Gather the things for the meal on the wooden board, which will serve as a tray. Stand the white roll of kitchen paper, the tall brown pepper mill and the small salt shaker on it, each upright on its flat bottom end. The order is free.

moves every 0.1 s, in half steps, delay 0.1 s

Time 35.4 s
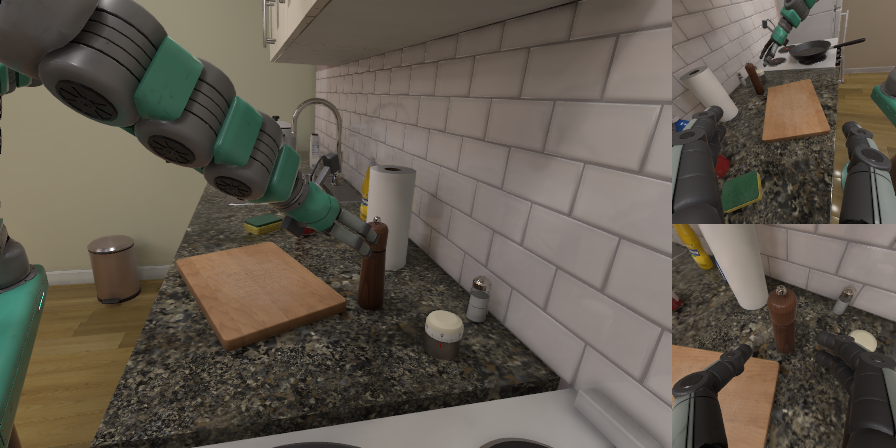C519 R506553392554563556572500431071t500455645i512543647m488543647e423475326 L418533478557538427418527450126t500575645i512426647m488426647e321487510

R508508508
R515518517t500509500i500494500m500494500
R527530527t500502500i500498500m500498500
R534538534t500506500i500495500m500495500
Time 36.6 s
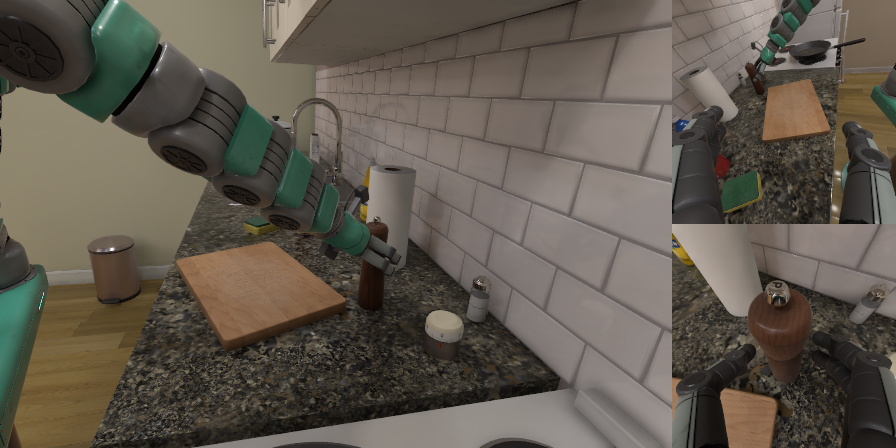C519 R519568405554563556572500431062t500460645i512539647m488539647e441486335 L418533478557538427418527450126t500575645i512426647m488426647e321487510

hold
Rt500506500i500494500m500494500
Rt500511500i500489500m500489500
Rt500512500i500488500m500488500
Rt500512500i500488500m500488500
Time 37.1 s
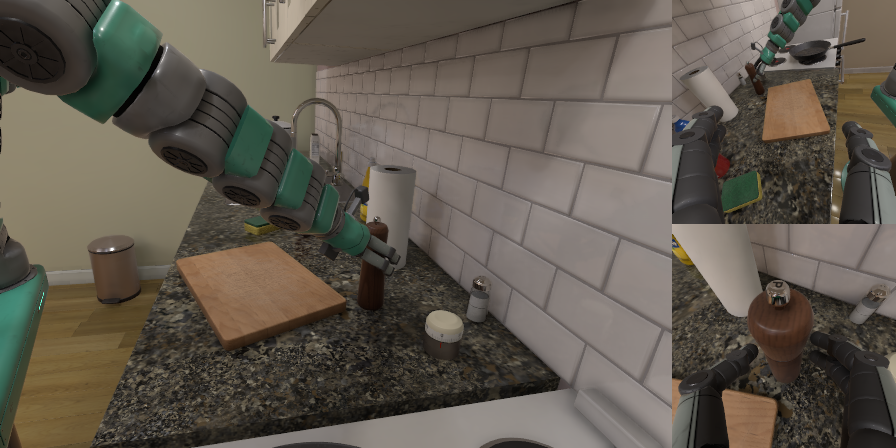C519 R519568405554563556572500431053t500465646i512535647m488535647e441487335 L418533478557538427418527450126t500575645i512426647m488426647e321487510

hold
Rt500504499i500498499m500497499
Rt500511496i500493497m500492497
Rt500518493i500488496m500487496
Rm500487496
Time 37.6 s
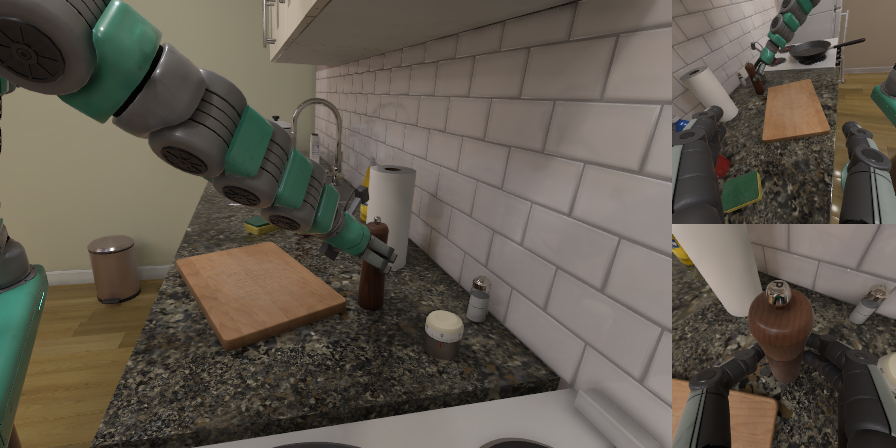C519 R519568405554563556572500431038t500472646i512527647m488528647e441487335 L418533478557538427418527450126t500575645i512426647m488426647e321487510

Rt500519494i500486496m500484496
Rt500518494
hold
hold
R502484502500498500500
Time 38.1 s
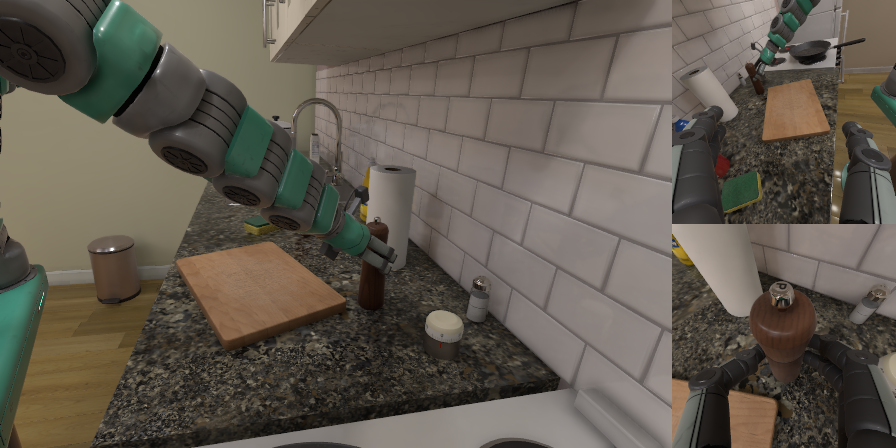C519 R519568405554563556572500431036t500473645i512527646m488527646e441487335 L418533478557538427418527450126t500575645i512426647m488426647e321487510

R502468504
R498456508500496500500
R489452512500494500500
R474456507500494500500
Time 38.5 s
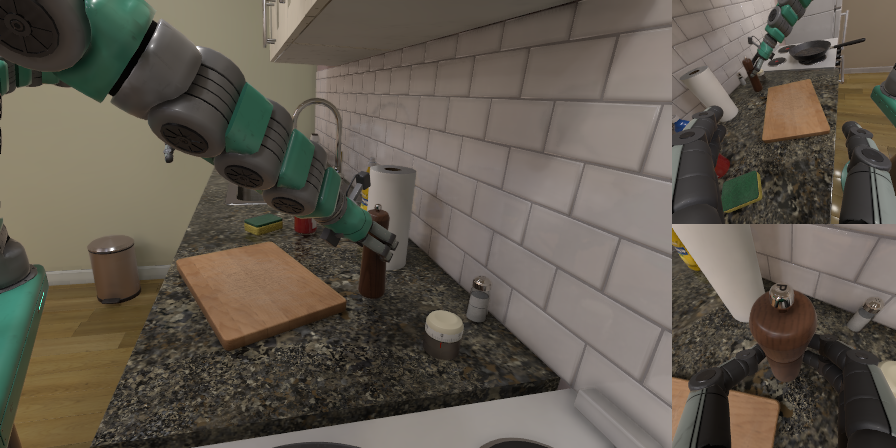C519 R519561406553563557574500432036t500473645i512527646m488527647e440482337 L418533478557538427418527450126t500575645i512426647m488426647e321487510

R454466502502492500500
R432476493500488500500
R415486482500486500500
R409496474500486502500
